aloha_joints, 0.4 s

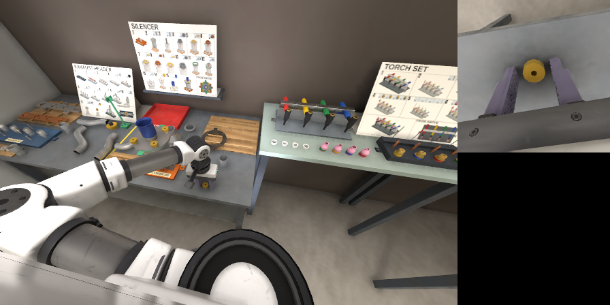R joints -92 100 105 129 91 73 -41, 560 180 20, -1 0 -100, -7 100 0, 40. Torso joints 560. Base. Head 11 49. Camera 247 15 609, 65 13 -75, 20 -98 0
[-1.598, 1.741, 1.826, 2.255, 1.593, 1.269, -0.709, 0.36, 0.560, 0.000, 0.000, 0.000, 0.199, 0.848]

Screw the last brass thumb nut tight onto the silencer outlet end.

[-1.599, 1.742, 1.824, 2.255, 1.590, 1.270, -0.715, 0.00, 0.560, 0.000, 0.000, 0.000, 0.198, 0.848]
